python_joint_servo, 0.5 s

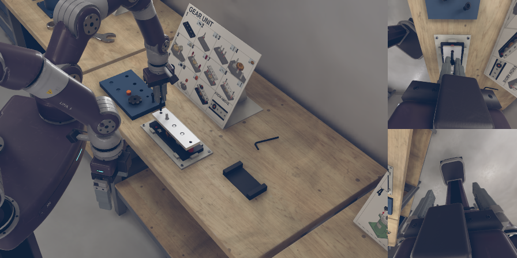R joints -36 -4 26 119 0 39 36, 285 -26 337, 0 0 -100, 0 -100 0, 94. L joints 67 38 34 86 0 21 63, 211 551 133, 0 0 -100, 77 64 0, 12. Torso joints 885. Base. Camera 659 -737 1256, -18 71 -68, 97 25 0
right.servo_j([-0.623, -0.070, 0.456, 2.083, 0.001, 0.673, 0.622])
right.gripper.move(0.094)
left.servo_j([1.174, 0.668, 0.596, 1.509, -0.002, 0.364, 1.094])
left.gripper.move(0.012)
torso.move(0.885)
base.move(0.000, 0.000, 0.000)

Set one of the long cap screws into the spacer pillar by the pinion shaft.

left.servo_j([1.176, 0.711, 0.595, 1.478, 0.013, 0.362, 1.079])
left.gripper.move(0.000)
